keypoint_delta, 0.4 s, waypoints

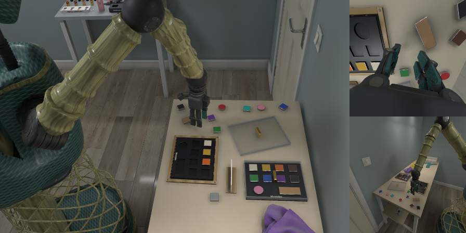R 6 1076 1090, 0 100 -1, 43 1 90, 44. Base. Camera 1136, -6 69 72, 100 9 0

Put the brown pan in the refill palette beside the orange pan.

R490510619490500507509499496 B500500500
